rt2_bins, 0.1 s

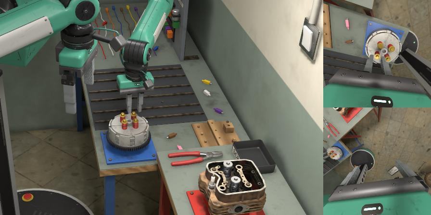R 394 -424 502, 0 0 -100, 0 -100 0, 110. L 402 65 142, -1 -1 -100, -87 -48 1, 23. Base. Camera 728 -1354 1138, -14 82 -56, 98 20 5

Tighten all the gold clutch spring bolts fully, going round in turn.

0 128 128 128 128 128 128 0 130 123 128 128 128 128 202 128 128 128
